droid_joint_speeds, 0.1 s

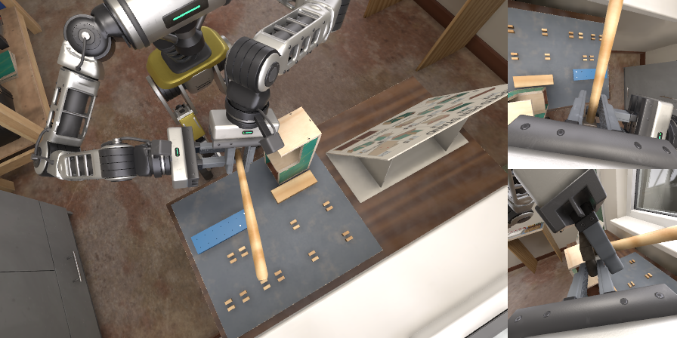R joints 46 52 -30 115 -78 52 -25, 465 -103 317, 36 88 -30, 93 -37 0, 17. L joints 99 3 -73 71 -90 84 50, 499 -108 325, 20 -38 -90, -37 -88 29, 23. Torso joints 389. Base. Camera 686 -160 806, -32 15 -94, 56 83 -6

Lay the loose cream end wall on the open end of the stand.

[0.00, 0.00, -0.01, 0.00, -0.01, 0.00, 0.01, 1.00, -0.01, 0.00, -0.01, 0.01, -0.01, -0.02, 0.01, 0.79, 0.000, 0.000, 0.000, 0.00]
